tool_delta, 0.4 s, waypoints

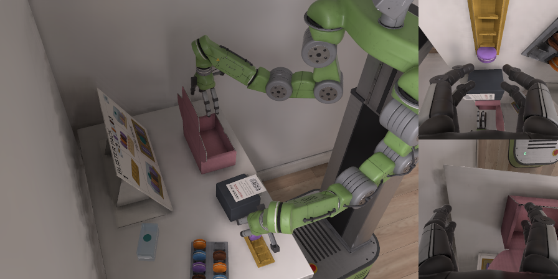R -20 1094 1252, 0 100 0, 45 0 -89, 126, tips 18 -74 147, 18 74 147, -18 74 147, -18 -74 147. L 139 1117 698, -18 87 47, -94 -1 -34, 50, tips 18 33 147, 18 -33 147, -18 -33 147, -18 33 146. Base. Camera 1192, 0 72 69, 100 0 0

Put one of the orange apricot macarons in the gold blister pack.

R500500500500500500500 L483536443489534512497t500498500i500502500m500502500r500499501
